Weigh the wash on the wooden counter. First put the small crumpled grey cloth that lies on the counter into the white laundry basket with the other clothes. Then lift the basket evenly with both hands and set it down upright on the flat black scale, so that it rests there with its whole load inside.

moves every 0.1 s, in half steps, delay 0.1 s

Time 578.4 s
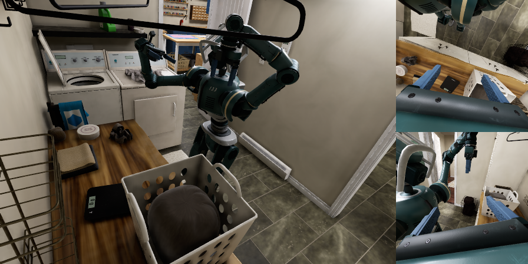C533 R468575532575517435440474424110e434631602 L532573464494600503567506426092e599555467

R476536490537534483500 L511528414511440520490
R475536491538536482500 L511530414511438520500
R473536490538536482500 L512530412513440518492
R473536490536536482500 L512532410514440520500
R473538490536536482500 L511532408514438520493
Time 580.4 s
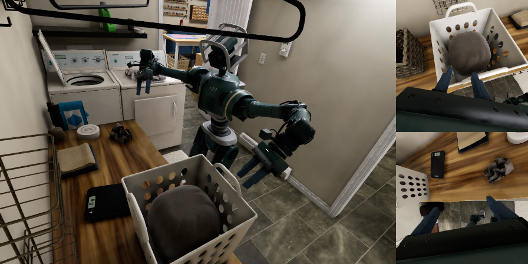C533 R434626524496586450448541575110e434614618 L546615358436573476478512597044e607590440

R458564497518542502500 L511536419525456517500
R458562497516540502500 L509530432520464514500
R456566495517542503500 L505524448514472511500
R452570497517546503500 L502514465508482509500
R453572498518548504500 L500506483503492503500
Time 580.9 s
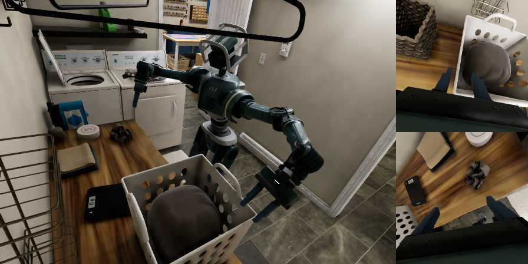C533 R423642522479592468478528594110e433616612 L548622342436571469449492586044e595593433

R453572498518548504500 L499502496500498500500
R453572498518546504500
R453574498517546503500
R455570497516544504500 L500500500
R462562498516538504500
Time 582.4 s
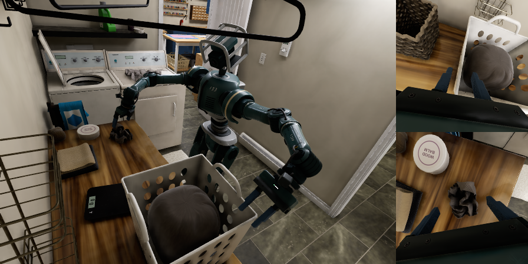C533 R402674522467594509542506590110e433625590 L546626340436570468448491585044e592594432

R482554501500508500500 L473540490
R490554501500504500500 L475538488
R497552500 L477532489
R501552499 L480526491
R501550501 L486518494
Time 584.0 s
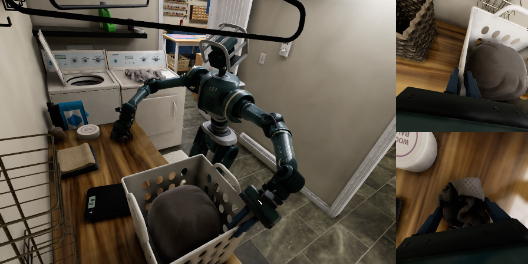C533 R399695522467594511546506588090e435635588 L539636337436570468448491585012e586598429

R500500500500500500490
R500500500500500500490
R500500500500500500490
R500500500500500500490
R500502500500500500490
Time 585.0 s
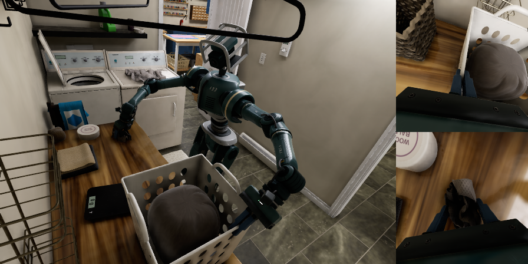C533 R399694521467594510546506588063e435634588 L539636337436570469448490585005e586598429

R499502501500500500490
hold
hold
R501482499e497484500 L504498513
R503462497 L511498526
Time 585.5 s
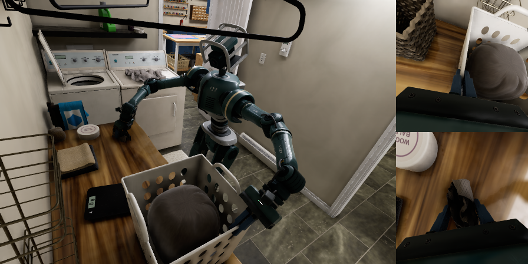C533 R399694521467594510546507589054e435634589 L539636337436570469448490585005e586598429

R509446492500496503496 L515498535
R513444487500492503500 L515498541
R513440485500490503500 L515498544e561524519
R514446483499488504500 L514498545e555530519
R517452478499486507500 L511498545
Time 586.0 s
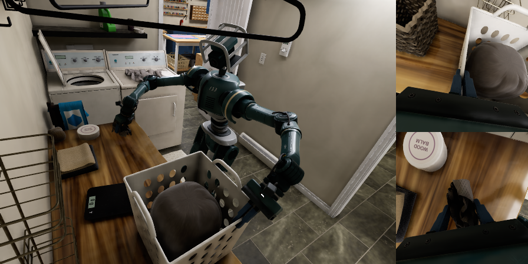C533 R402680518464593508540507591054e434627588 L543636345438570465444491583005e605600435

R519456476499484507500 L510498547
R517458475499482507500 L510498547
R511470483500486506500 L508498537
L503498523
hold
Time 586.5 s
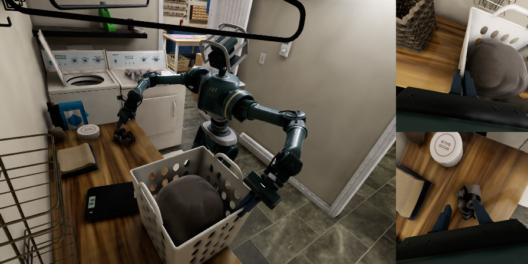C533 R406670513458591502527510596050e434623587 L545636353437570466445491583005e612597440

hold
R501502504500504497540 L500498500500500500500
R503506509500510494540
R504510510500514492540
R504510510501514490540
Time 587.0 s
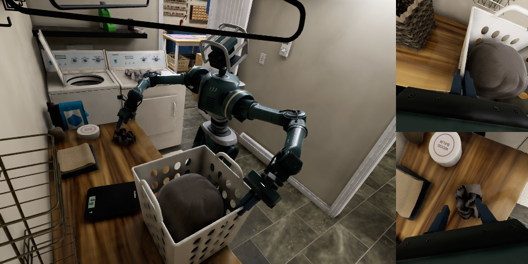C533 R406670514460592504531509595065e434623587 L545636353437570467445490583005e611597440

R503508509503512492536
R503506506501510493500
R501504504
hold
hold
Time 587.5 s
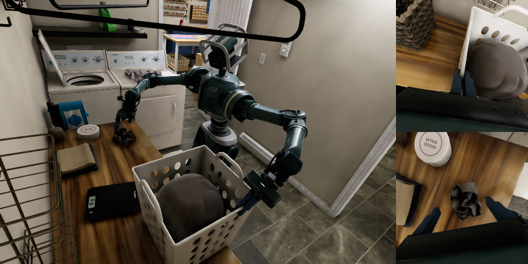C533 R407673516467594509540506591110e434624586 L545636353437570467445490583005e612597440

hold
R494514503
R490528504500502500500
R490542504
R494548503
R499550501
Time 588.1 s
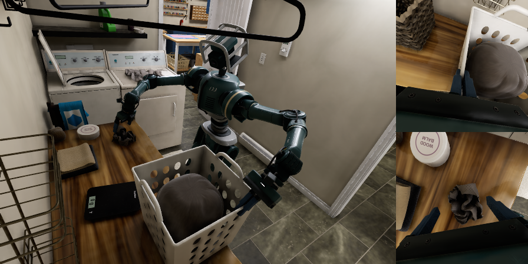C533 R405679516467594509541506591110e434628586 L545636353437570467445490583005e611597440

R500548500
R500546500
R501546501
R500538500
R501528501
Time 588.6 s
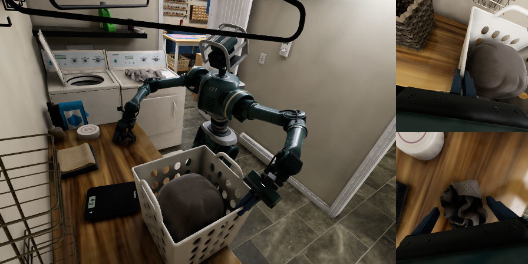C533 R405692516467594509541506591110e435634585 L545636353437570467445490583005e611597440

R500514500
hold
hold
R501500501500500500460
R501500501500500500460
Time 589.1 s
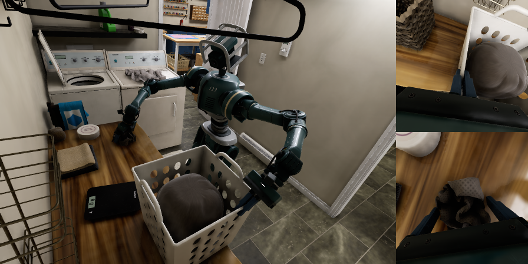C533 R405695516467594509541506591110e436635585 L545636353437570467445490583005e611597440

R500500500500500500460
R500500500500500500490
R500500500500500500490
R500500500500500500490
R500500500500500500490
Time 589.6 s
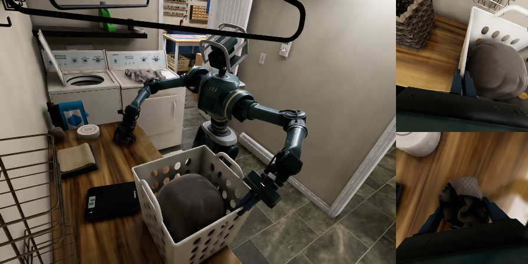C533 R405695516467594509541506591087e436635585 L545636353437570467445490583005e611597440

R500500500500500500490
R500500500500500500490
R500500503500500500490
R501500501500500500490
R500500500500500500490
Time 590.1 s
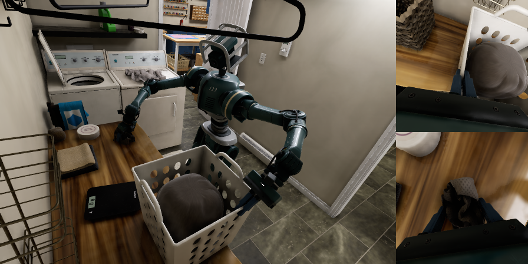C533 R405695516467594509541506591072e436635585 L545636353437570467445490583005e611597440

R500500500500500500490
R500500500500500500490
R500498500500500500490 L501498504
R501480499500500500490 L503498514
R506458497500498500490 L505498528499504499500
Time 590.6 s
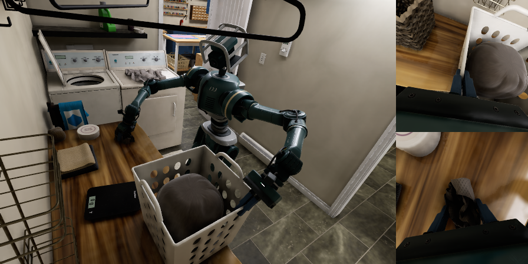C533 R405694516467594509541506591059e436634585 L545636354437570466445490583005e612596441

R513434487500494503490 L507498547499508499500
R521418476499490504490 L505500562500512500500
R530410459499482507500 L501500572501514499500
R536414448499476510500 L492500575504514499500
R540420438500472511500 L485500573
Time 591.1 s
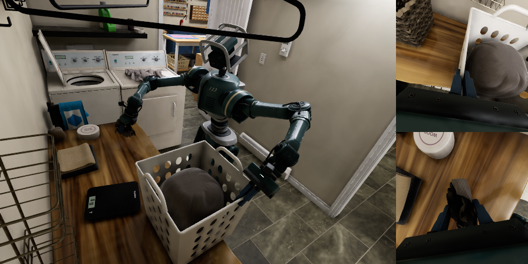C533 R411675509462592505531508595051e435625581 L547636366437570466445492583005e620588450

R542422437498470513500 L478498572501512499500
R543422435498470513500 L471500570
R543424435498470513500 L466502568
R542424434498470513500 L463502565
R542422434497470511500 L460502565
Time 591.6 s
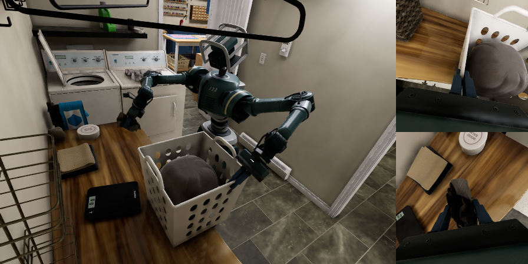C533 R423653492452587492502511599051e439614569 L541636382436570467447491585005e622580458

R543422435497470511500 L460502565
R542422437498470513500 L460504565
R542422434498470513500 L463502559
R544422434498470513500 L468502551
R544428434497468514500 L476502541
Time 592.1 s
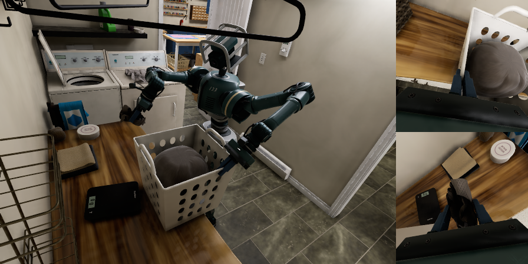C533 R435632474447581477473510596051e447602557 L532636397436570468448491585005e619572463

R546432432496466513500 L483500528
R546442432496466513500 L490500515
R547454434497466511500
R547464437497466511500 L500498503
R544470440496466510500
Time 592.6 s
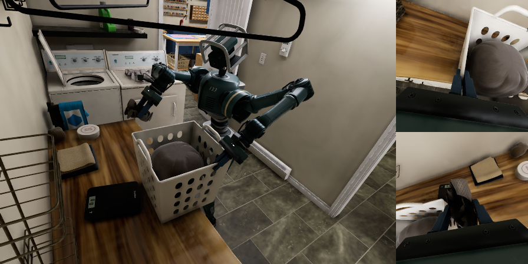C533 R446618457447575460447508584051e455596549 L529636401435570469449491586005e618571463

R543478441494466511500
R544484442494464511500
R547488442496464510500
R544492445497466508500
R540498449496468507500
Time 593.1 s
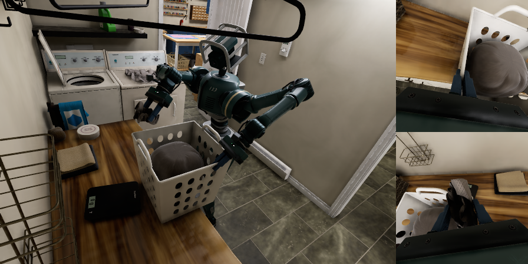C533 R460612439458568440420503560051e464595541 L529636401435570469449491586005e618571463

R536500456496472507500
R527500468497478506500
R519500479499484504500
R509502492
R503500497
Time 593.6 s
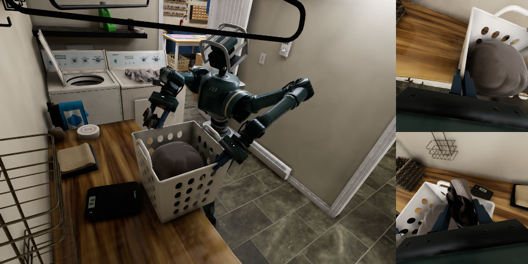C533 R467612430468565431409500542051e467597538 L529636401435570469449491586005e618571463

hold
hold
hold
hold
R499500504
hold
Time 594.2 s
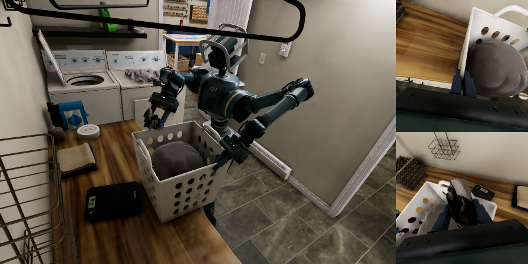C533 R468612429468565431409500541051e468597538 L529636401435570469449491586005e618571463

hold
hold
R497514500
R496532499
R494546500
R493550499
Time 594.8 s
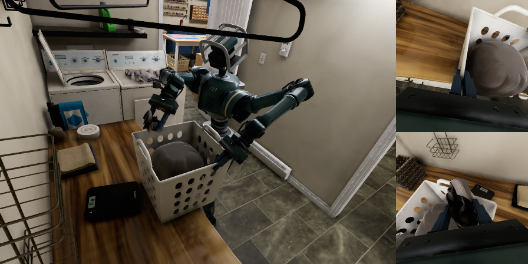C533 R467617429468565431409500542051e466600538 L529636401435570469449491586005e618571463

R493552499
R494552497
R493542499
R496530499500500500540
R499516501500500500540
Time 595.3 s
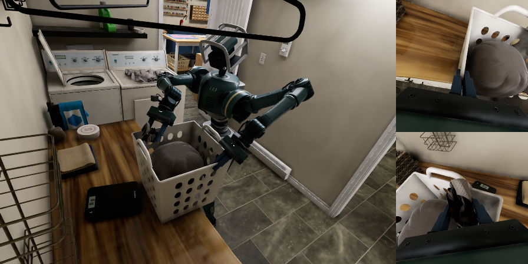C533 R465629429468565431409500542051e464606539 L529636401435570469449491586005e618571463

R500506503500500500540
R503502500500500500540
R501500499500500500539
hold
hold
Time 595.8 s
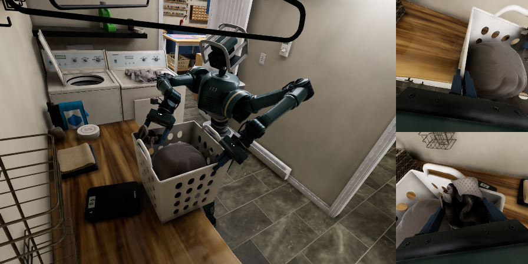C533 R465631428468565431409500542089e463607539 L529637401435570469449491586005e618571463

hold
hold
hold
hold
hold
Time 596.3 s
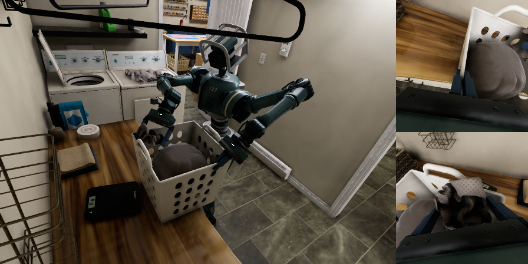C533 R465631428468565431409500542110e464607539 L529636401435570469449491586005e618571463

R503482509
R506460514
R508434520
R511418526499500499489
R517412537499504499500
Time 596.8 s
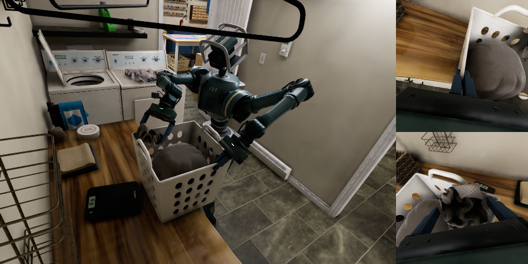C533 R466623431468565431409500542110e463603540 L529636401435570469449491586005e618571463

R522422545500512497465
R526462553500524494500
R531502554500532494460
R531526554501534493500
R531534554500534492472
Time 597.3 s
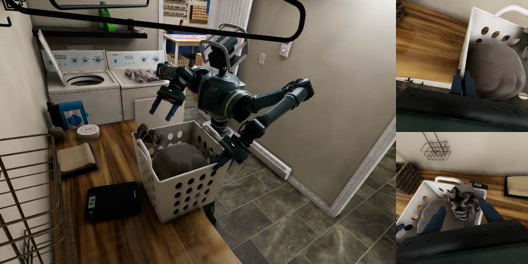C533 R472609443460565436417503555072e462593544 L529636401435570469449491586005e618571463

R529536555500536492500
R528534554501536493500
R529532550501532493500
R527528544500528494500e513492493
R520522534501522496500e513482499
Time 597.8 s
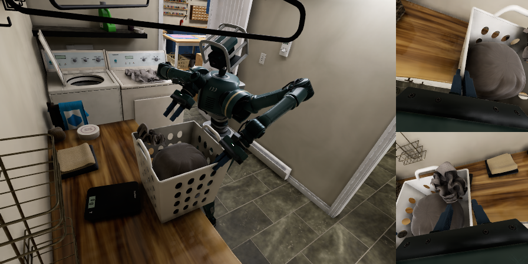C533 R481619458446569452441508580044e464592542 L529637401435570469449491586005e618571463

R513514524501514496500e510484499
R506506511500508497500
hold
hold
R496496496501492501497
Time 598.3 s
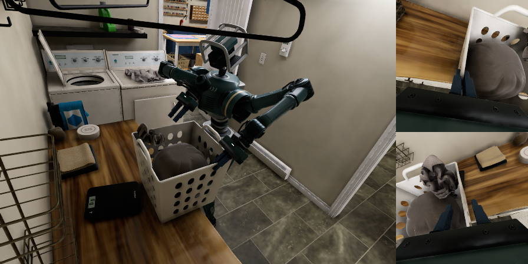C533 R483622462442570458449510586044e466590542 L529636401435570469449491586005e618571463

R490490487501486501494
R482482479503480503500
R476478473504474504495
R475474469503468506500
R473472467501466504496
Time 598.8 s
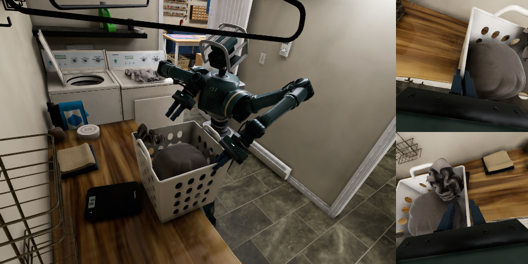C533 R479618457449570450435505576033e463590545 L529637401435570469449491586005e618571463

R472472466501466504500
R472476463503468506497
R468482450503472506500
R464492440503478503500
R465512442501488501500
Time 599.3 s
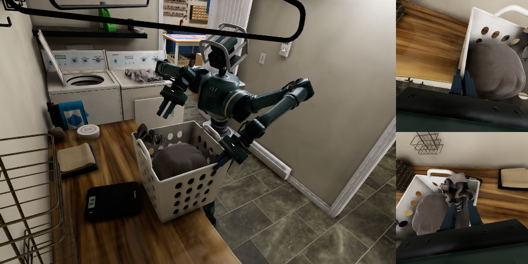C533 R472612447460569440417501556026e461591546 L529636401435570469449491586005e618571463

R468528450
R478538469
R487540487
R494532497
R494524500
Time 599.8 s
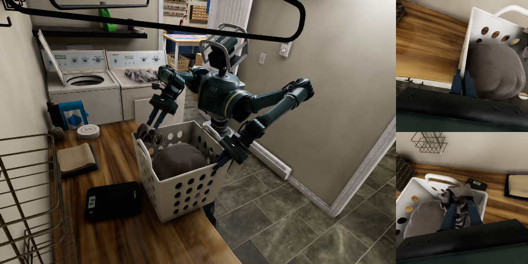C533 R465619436463570438414500551026e464596541 L529637401435570469449491586005e618571463

R496522499
R496528496
R497528494
R496526496
R494524497
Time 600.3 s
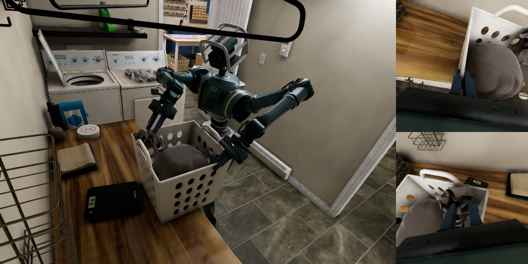C533 R464624436464569438414500551026e463599541 L529636401436570469449491585005e618571463

R494526494
R493528493
R494526494
R499504501
R504480513
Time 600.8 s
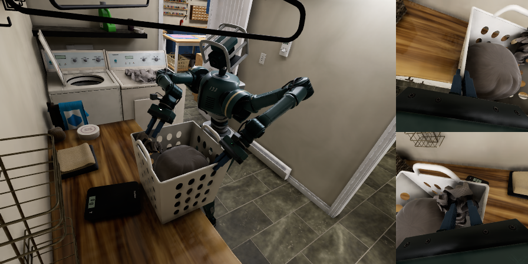C533 R464629435464569438414500551026e462602541 L529637401436570468448491585005e618570464

R515456524500502500500
R525444537499506499505
R534454548499516499500
R538476553497526497505
R539494551497530494500
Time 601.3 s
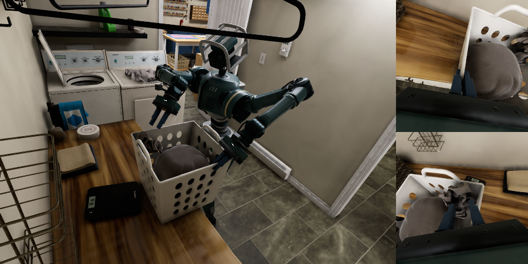C533 R468620442461569440417501556031e461595544 L529636401436570469449491585005e618570463

R538504550497532494505
R538508550497532494500
R535510550497530494503
R532508547499528496500
R529506538499526496500
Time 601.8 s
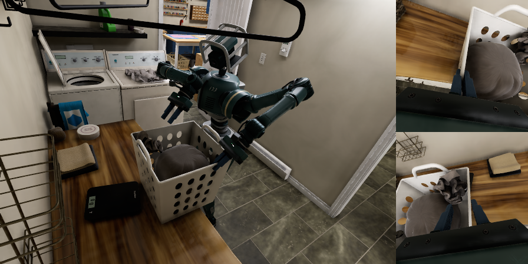C533 R478621456448570451436507577043e463591544 L529637401436570469449491585005e618570463

R522504528499518499500
R514504520499512499500e510488499
Re507486501
hold
hold
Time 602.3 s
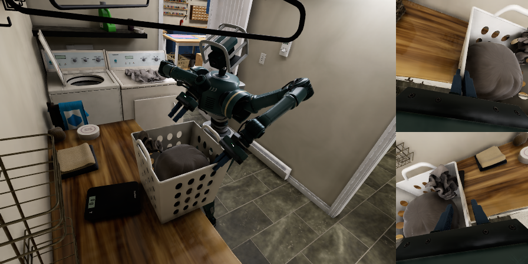C533 R483622463443570458449509585043e466589543 L529637401436570469449491585005e618570464

R501500501
R500502500
R497512497
R490524493
R486536489500498500500
R482540484
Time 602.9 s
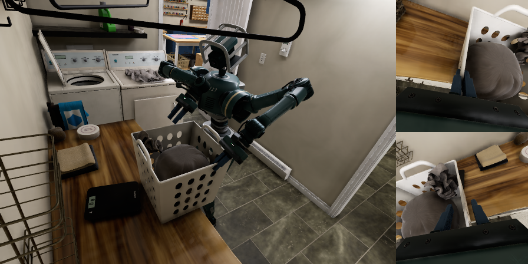C533 R483625462443570458449509585043e466590542 L529637401436570469449491585005e618570464

R480538486
R480534486
R483526489
R487520493
R492510497
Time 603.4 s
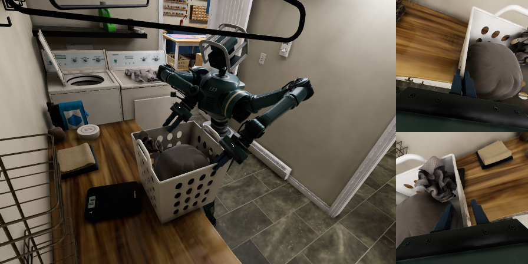C533 R478634457443571458448509585043e464595541 L529637401436570469449491585005e618571464

hold
hold
R501498501500500500460
R501498501500500500460
R501500501500500500463
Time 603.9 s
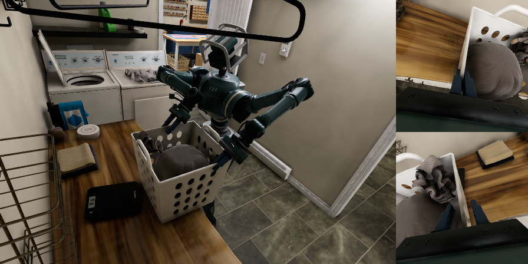C533 R477636457443571458448509585033e464596541 L529637401436570469449491585005e618571463

hold
hold
hold
hold
hold
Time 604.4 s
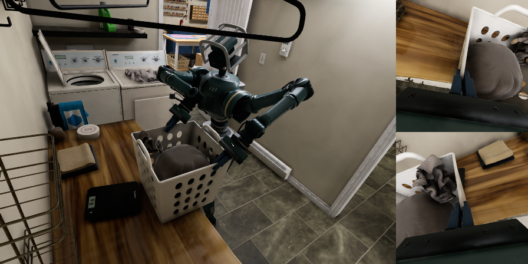C533 R477636457443571458448509585005e464596541 L529637401436570469449491585005e618571463

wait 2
R496482501 L499480501500502500500
R494466500 L497462500
R492446500 L494444500
R493438501 L496438501496500504500
R494446500 L496446501
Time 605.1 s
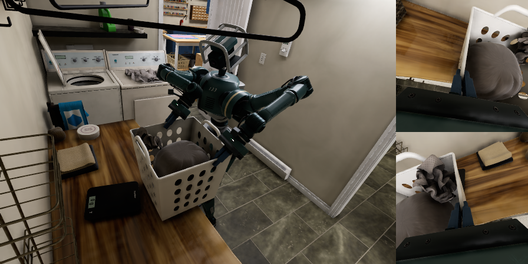C533 R476629456445572458448509585005e464594542 L528629401437572470449490585005e617569465

R497458503 L499458501497498503500
R499476501 L501476501
L501486501
hold
hold
